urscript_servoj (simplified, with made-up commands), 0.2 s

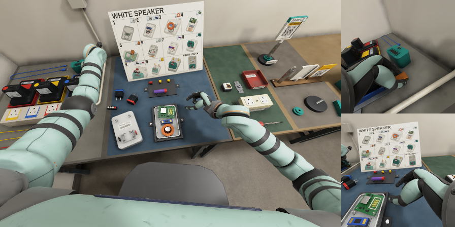R joints 21 38 -36 126 37 -60 101, 432 -43 78, 7 77 -64, 100 -9 0, 17, tips 13 19 104, 12 60 105, 6 37 61. L joints 56 22 15 40 -8 -83 130, 665 482 15, 45 9 -89, 20 -98 0, 7, tips 13 -26 104, 13 -53 105, 5 -37 59. Torso joints 234. Base. Head 4 54. Camera 134 5 539, 47 4 -88, 7 -100 -1
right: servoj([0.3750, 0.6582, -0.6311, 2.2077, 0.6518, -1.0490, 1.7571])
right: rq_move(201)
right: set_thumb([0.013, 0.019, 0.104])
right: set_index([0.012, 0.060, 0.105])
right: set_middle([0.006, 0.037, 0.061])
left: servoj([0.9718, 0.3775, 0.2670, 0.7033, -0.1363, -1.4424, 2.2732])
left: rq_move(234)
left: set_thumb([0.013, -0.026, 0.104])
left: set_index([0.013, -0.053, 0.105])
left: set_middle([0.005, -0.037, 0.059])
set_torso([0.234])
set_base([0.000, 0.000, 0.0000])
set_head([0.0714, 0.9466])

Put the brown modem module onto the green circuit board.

right: servoj([0.3571, 0.6633, -0.6049, 2.2243, 0.6428, -1.0707, 1.7842])
right: rq_move(193)
right: set_thumb([0.013, 0.017, 0.104])
right: set_index([0.012, 0.062, 0.105])
right: set_middle([0.006, 0.037, 0.062])
left: servoj([0.9733, 0.3782, 0.2664, 0.7000, -0.1369, -1.4409, 2.2737])
left: rq_move(255)
left: set_thumb([0.014, -0.034, 0.102])
left: set_index([0.014, -0.044, 0.103])
left: set_middle([0.005, -0.037, 0.056])
